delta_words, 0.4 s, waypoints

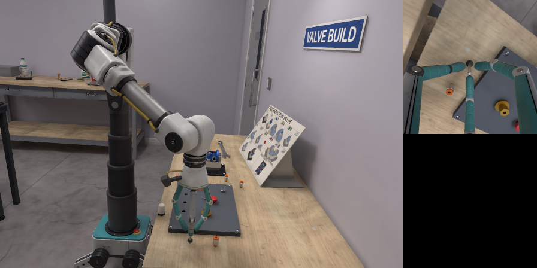R 1 501 669, 0 100 0, -2 0 100, 19, tips 0 -16 199, 14 8 199, -14 8 200. Base. Camera 1431, 2 31 95, 100 -6 0

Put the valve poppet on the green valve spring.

R right 0 tipaway 0 close 10t500505500i496498500m506497500 B500501500
